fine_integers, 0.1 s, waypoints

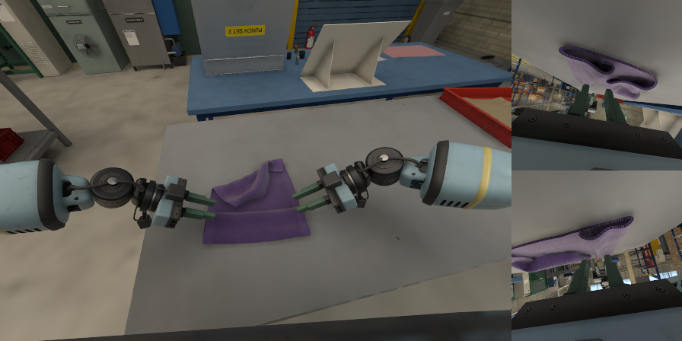R 457 -133 62, -7 84 -53, -100 -7 1, 29. L 450 100 60, 4 -84 -54, 100 7 -3, 29. Base. Head -3 48. Camera 204 -4 477, 67 -3 -74, -5 -100 0
45730,-13343,6173,-16737,15688,9410,2874,45004,10029,6006,15472,16782,-8769,2860,0,0,0,-520,8398

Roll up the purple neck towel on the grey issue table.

46065,-12699,3265,-16600,15992,9511,2874,45249,9407,3185,15258,17065,-8880,2860,11,-5,2,-620,8398
